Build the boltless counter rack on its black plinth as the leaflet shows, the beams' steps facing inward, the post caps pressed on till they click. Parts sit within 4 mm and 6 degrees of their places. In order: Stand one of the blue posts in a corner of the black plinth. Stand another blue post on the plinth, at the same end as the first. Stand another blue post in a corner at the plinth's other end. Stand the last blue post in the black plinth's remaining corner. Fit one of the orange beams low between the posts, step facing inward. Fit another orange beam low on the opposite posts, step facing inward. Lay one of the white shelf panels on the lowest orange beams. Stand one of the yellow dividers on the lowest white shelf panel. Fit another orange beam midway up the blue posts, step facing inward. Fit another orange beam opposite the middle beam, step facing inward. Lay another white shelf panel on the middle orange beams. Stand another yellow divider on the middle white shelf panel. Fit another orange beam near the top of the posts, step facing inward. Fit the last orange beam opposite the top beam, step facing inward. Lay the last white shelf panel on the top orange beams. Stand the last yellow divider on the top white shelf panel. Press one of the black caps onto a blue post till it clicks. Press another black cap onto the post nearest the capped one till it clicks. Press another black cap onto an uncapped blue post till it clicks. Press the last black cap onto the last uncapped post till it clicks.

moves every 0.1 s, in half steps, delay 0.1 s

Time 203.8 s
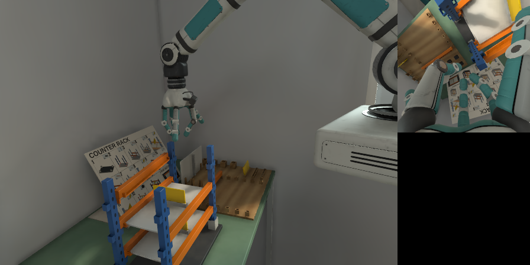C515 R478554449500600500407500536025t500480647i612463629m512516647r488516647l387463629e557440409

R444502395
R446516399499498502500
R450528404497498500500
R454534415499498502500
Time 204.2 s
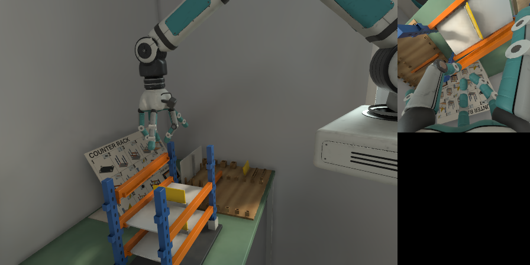C515 R464554426500600501406500534025t500480647i612463629m512517646r488516647l387463629e550442400

R467538437499498502500
R482536461
R495520484
hold
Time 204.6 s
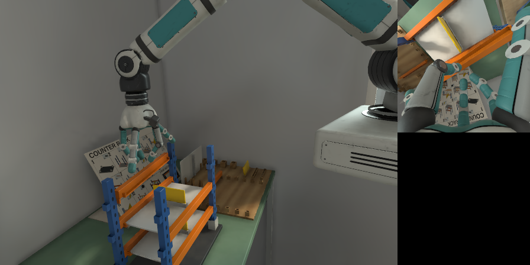C515 R456562411501600500405500532025t500480647i612463629m512517646r488516647l387463629e543449395

hold
R503498500
hold
R503506500
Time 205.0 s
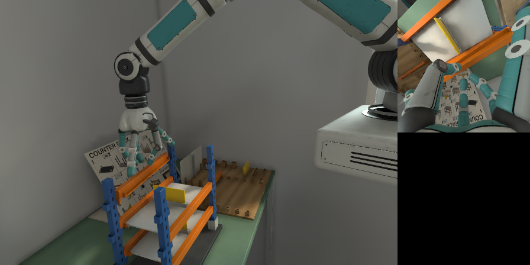C515 R456563411500600500405500532025t500480647i612463629m512517646r488516647l387463629e543449395

R504518501502498501500
R507528500
R506530499500500503500
R504522501
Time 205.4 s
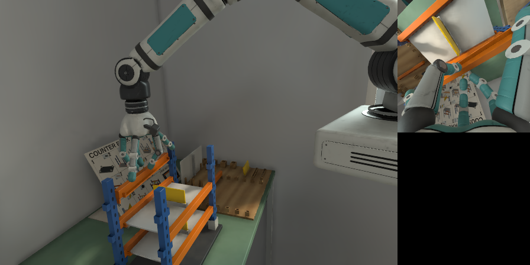C515 R456567411500600500405500532025t500480647i612463629m512517646r488516647l387463629e542450395

R504508501
R503500500
hold
hold
Rt500503500m498497500r502497500
